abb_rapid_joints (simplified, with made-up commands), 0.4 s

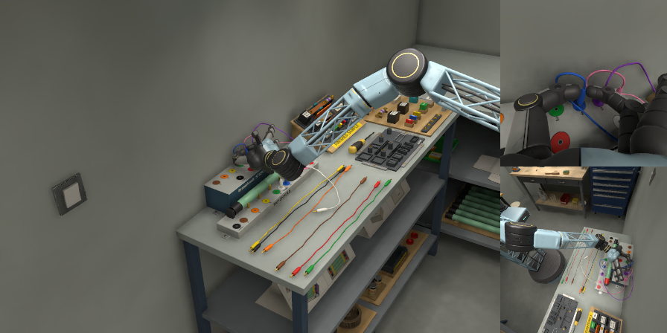R joints 22 77 44 78 25 -64 28, 1072 -80 130, 85 -46 -24, -43 -89 16, 7, tips 0 -17 158, 30 125 156, 0 13 161, -30 123 159. Torso joints 605. Base. Camera 141 1331 1099, 46 -71 -52, -86 -51 -7
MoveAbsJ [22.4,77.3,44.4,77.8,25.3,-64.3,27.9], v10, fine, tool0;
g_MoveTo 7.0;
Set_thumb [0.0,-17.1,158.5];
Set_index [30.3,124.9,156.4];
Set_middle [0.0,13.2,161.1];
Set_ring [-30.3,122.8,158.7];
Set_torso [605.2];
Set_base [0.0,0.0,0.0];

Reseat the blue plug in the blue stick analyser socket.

MoveAbsJ [22.4,78.9,44.7,76.7,24.8,-63.9,27.4], v40, fine, tool0;
g_MoveTo 0.0;
Set_thumb [0.0,1.9,146.6];
Set_index [30.3,113.8,165.8];
Set_middle [0.0,-16.6,140.0];
Set_ring [-30.3,113.7,165.7];
Set_torso [604.0];
Set_base [-0.1,0.0,0.0];
